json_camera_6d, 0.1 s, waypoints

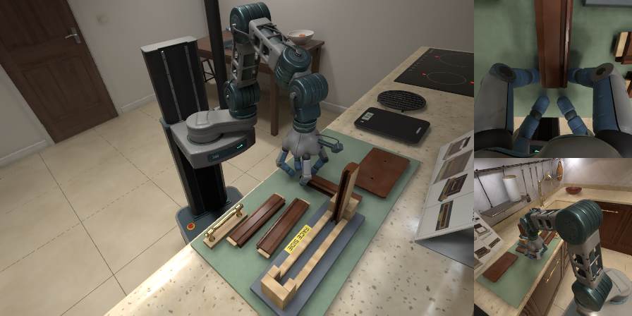R 191 42 751, 9 77 63, -100 9 3, 41, tips 0 -38 157, 39 0 157, 0 23 152, -21 0 152. Base. Camera 1500, -9 -77 -63
{"arm": {"position": [0.191, 0.042, 0.751], "rotation": [0.030, 0.631, -0.775, -0.996, 0.087, 0.033], "gripper": 0.041, "thumb": [0.000, -0.038, 0.157], "index": [0.039, 0.000, 0.157], "middle": [0.000, 0.023, 0.152], "ring": [-0.021, 0.000, 0.152]}, "base": [0.000, 0.000, 0.000]}

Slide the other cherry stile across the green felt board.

{"arm": {"position": [0.191, 0.042, 0.750], "rotation": [0.037, 0.634, -0.773, -0.995, 0.093, 0.029], "gripper": 0.056, "thumb": [0.000, -0.047, 0.157], "index": [0.047, 0.000, 0.157], "middle": [0.000, 0.035, 0.154], "ring": [-0.035, 0.000, 0.154]}, "base": [0.000, 0.000, 0.000]}
